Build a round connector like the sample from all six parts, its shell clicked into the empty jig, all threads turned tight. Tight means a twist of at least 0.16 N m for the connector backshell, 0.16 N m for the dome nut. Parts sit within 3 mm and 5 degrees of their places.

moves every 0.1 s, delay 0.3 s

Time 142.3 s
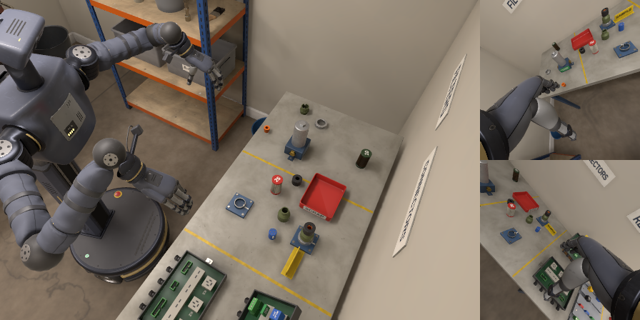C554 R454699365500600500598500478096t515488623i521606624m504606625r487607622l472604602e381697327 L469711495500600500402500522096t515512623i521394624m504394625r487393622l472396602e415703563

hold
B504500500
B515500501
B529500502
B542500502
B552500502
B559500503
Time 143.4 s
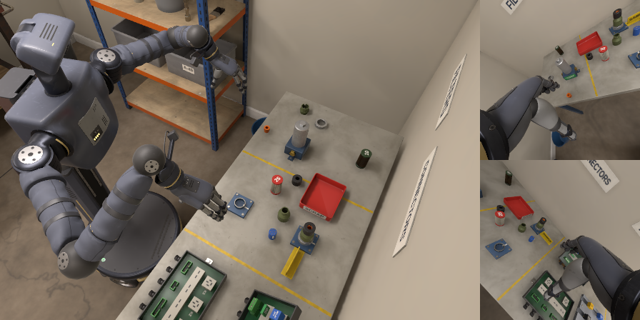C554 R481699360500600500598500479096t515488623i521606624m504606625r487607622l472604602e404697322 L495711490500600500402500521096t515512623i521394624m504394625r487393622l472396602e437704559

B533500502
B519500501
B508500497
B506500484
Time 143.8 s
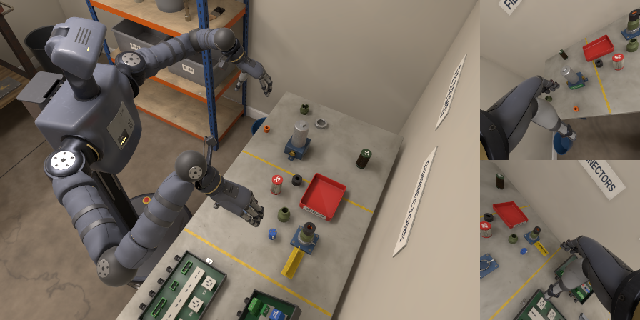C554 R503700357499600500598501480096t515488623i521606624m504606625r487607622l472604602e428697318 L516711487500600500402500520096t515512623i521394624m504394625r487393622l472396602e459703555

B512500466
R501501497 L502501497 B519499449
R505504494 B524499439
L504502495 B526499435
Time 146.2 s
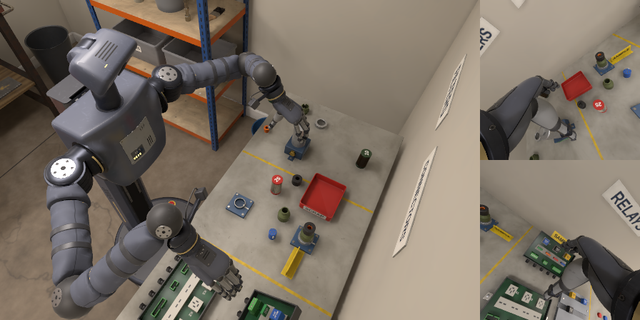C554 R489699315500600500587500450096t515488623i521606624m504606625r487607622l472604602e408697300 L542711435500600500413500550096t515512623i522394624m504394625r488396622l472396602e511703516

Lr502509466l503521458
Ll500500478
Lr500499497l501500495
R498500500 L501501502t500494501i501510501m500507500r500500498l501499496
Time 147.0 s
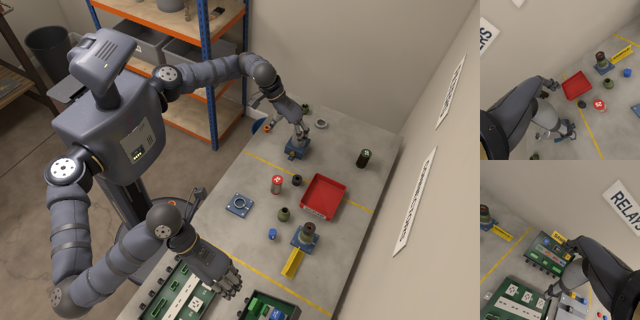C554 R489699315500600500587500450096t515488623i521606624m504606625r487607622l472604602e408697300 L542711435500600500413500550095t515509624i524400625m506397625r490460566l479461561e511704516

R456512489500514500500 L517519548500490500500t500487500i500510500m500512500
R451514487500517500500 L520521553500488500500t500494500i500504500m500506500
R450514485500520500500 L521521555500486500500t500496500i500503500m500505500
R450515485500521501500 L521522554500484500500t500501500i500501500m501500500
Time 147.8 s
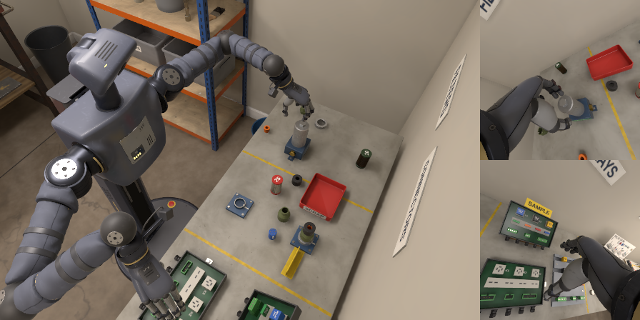C554 R456709306500600500560500420096t515488623i521606624m504606625r487607622l472604602e377697296 L556726471499600499402499521053t515488624i524421626m506419625r490460566l479461560e490697541

R470518491501510501500 L521522554500483500500i500498500
R480516494501507501500 L522523554500483500500
R489513497500504500500 L521524553501484500500m500499500
R496509499 L520527550501485499500
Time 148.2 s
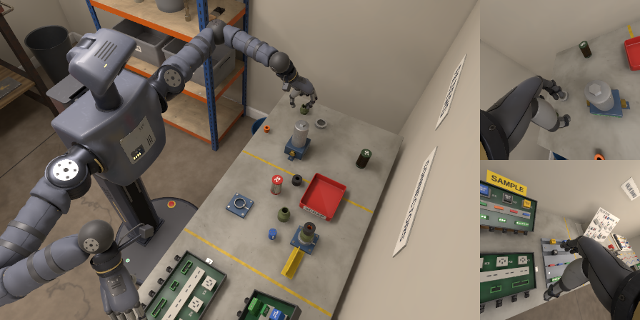C554 R438716300500600500540499408096t515488623i521606624m504606625r487607622l472604602e356695300 L565735494499600500400499496044t515482624i524424625m506423625r490460566l479461559e481690547

L518532545501487499500
L514534536500490500500
L509533523500493500500
L505528513501495499500
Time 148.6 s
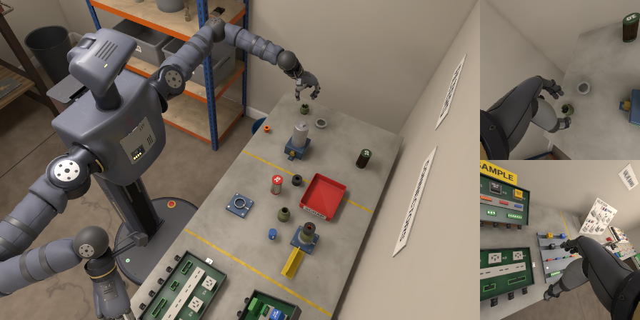C554 R433721299500600500535500406096t515488623i521606624m504606625r487607622l472604602e348692304 L574746517500600500404500473049t515485624i524421625m506421626r490460566l479461560e479688548

L502520505501497499500
L500512501500498500500
L499505500
hold
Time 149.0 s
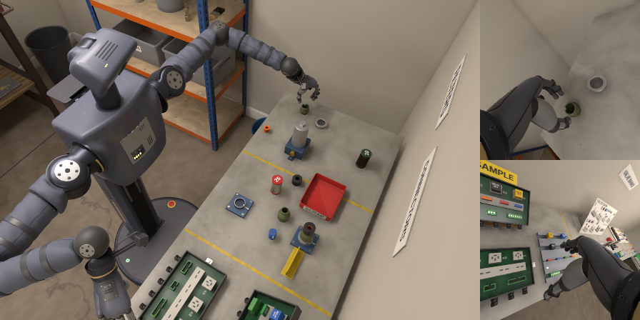C554 R434721299500600500535500406096t515488623i521606624m504606625r487607622l472604602e348692304 L578759526500600500407500464049t515485624i524421625m506421626r490460566l479461560e482691547

hold
L501505500
L502511501t500496500i500504500m500504499
L502518501t500494500i500503500m500503499r500500499l500500499
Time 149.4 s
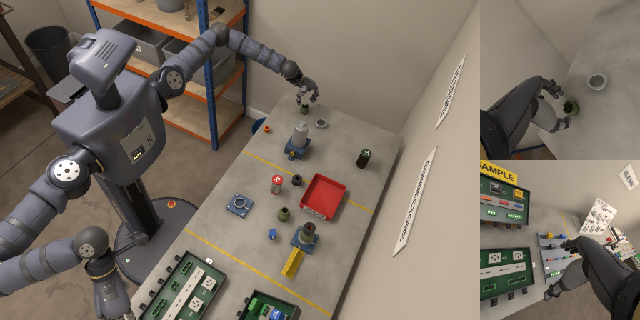C554 R433721299500600500535500406096t515488623i521606624m504606625r487607622l472604602e348692304 L578762526500600500407500463049t515485624i524421625m506421626r490460566l479461560e482692547

L501522501t500497500i500503500m500503500
L500519500t500494500i500503500m500503500
L500512500t501487498i499507499m500507499r500500497l501500497
L500505500t500497500i500505500m500505500r500500501l501500500
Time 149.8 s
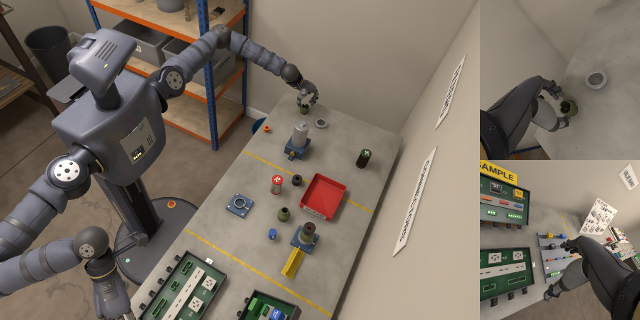C554 R433721299500600500535500406096t515488623i521606624m504606625r487607622l472604602e348692304 L578767526500600500407500463042t515481624i524424625m506424625r490460566l478461560e483694546

Lt500502500i500504500m500504500r500500501
Lt500498500i500501500m500501500
Lt501486497i499504499m500504498r500499498l500499499
Lt502478494i499509498m500508497r500500497l500500497
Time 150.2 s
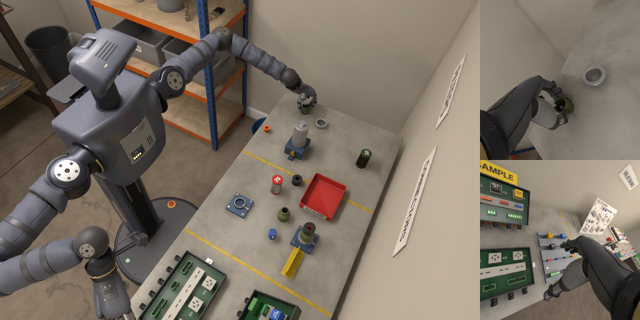C554 R433721299500600500535500406096t515488623i521606624m504606625r487607622l472604602e348692304 L578772526500600500407500463032t516476624i524429625m506428625r490460565l479461558e484696545

Lt501479494i499510498m500510497
Lt501480494i499512497m500512496r500500497l501500498
Lt501484496i499510498m500510497r500500497l501499498
Lt500487497i499508498m500508498l501499498
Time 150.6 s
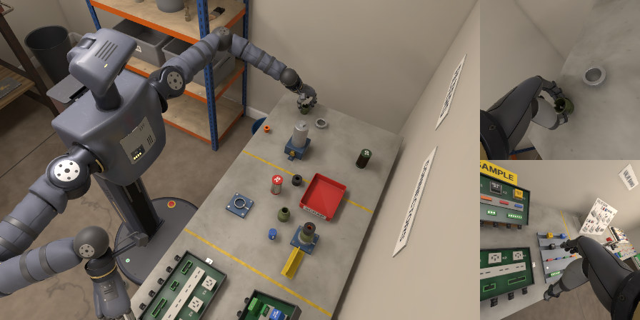C554 R433721299500600500535500406096t515488623i521606624m504606625r487607622l472604602e348692304 L578772526500600500407500463029t516473623i523430625m506429624r490460564l479461557e484696545

Lr500500497l500500498
L500499500i499507498l500500498
L500494500t501485497r500499497l500500498
L500486500500501500500
L499472499500504500500t501485496i499506499l500499498
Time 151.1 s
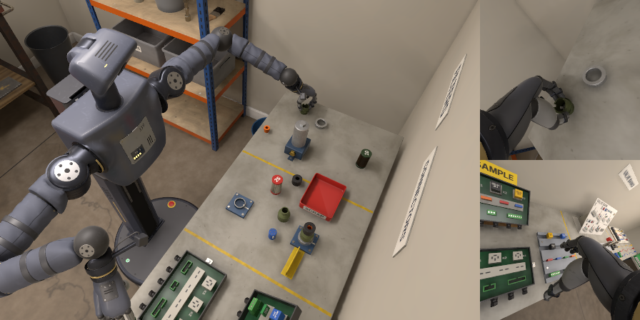C554 R433721299500600500535500406096t515488623i521606624m504606625r487607622l472604602e348692304 L578772526500600500407500463029t515475624i524431625m506430625r490460560l479460554e484696545

L498459498500507500500r499499498
L497447495500510500500
L495440492500513500500
L492439486500515500500t501484496i499508498r500498499l500499500e486488507
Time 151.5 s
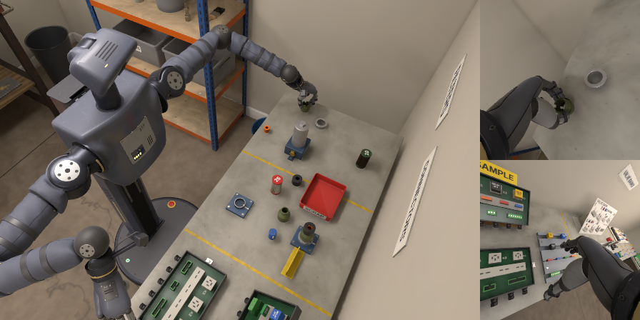C554 R434721299500600500535500406096t515488623i521606624m504606625r487607622l472604602e348692304 L578766526500600500406500465029t515475624i524431625m506430625r490459558l479460552e483693546

L488442480500516500500t502482495i499509498m499509497
L482452470500517500500t502480494i499510498m499510497
L476463461500518501500t502478493i499510497m500511496
L472479452499519501500t502477493i498512497m500512496
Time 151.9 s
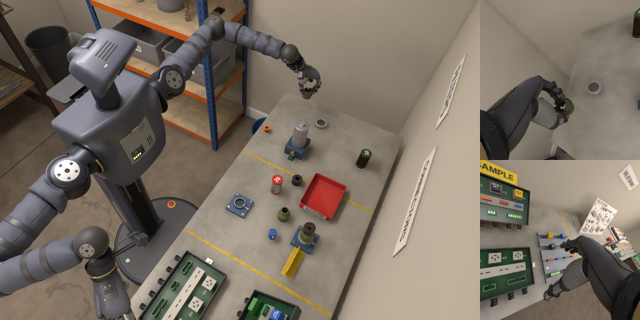C554 R433721299500600500535500406096t515488623i521606624m504606625r487607622l472604602e348692304 L576741523500600500402500483029t515474624i524431625m506430625r490458556l478459551e477686549

L470492449499519500500
L469499448500520500500
R500500500 L469500448500521500500
L469500447499521501500
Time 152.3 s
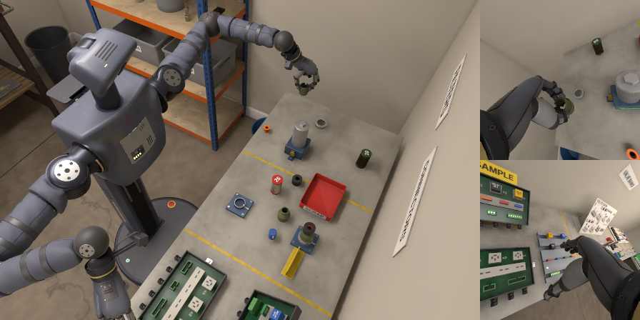C554 R433721299500600500535500406096t515488623i521606624m504606625r487607622l472604602e348692304 L566725507500600500400500509028t515474624i524431625m506430625r490457556l478458551e473683551

L469500447499521501500
L469500448499521500500
L469500448499522500500
L469499448500522501500t501480494i499509498m500510497
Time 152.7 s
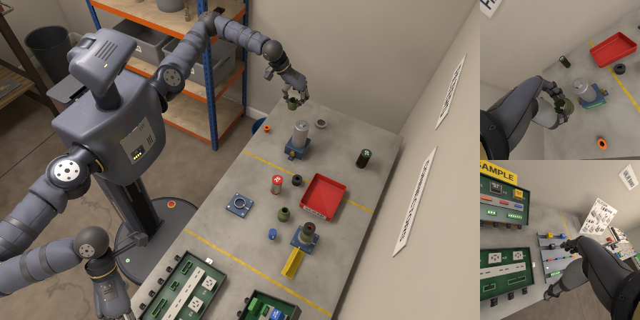C554 R433721299500600500535500406096t515488623i521606624m504606625r487607622l472604602e348692304 L553725485500600501408500538028t515474624i523432625m506431625r490457556l478458551e474683551

L469499448500522501500t501482495i499508498m500509497
L469500448499521501500t501484496m500508498
L469500449499521500500i499508498e533526473
L469500449500521500500e536525465
